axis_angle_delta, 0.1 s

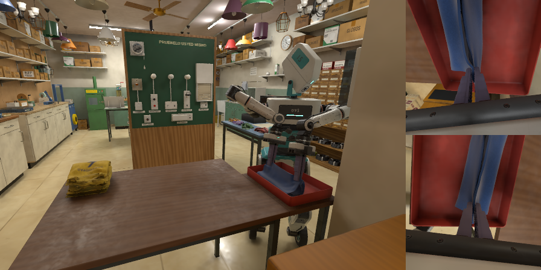R 418 -165 877, 27 -12 -95, 50 -83 25, 6. L 593 -61 877, 30 -10 -95, -50 83 -24, 7. Base. Camera 1547 -340 1306, -95 -19 -24, -19 98 0

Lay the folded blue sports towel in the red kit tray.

right position: -0.5 0.8 -1.0; rotation: 0.86 0.51 -0.05 1.0; gripper: 0.5
left position: -0.4 0.8 -1.0; rotation: 0.90 0.40 -0.17 1.0; gripper: 0.4
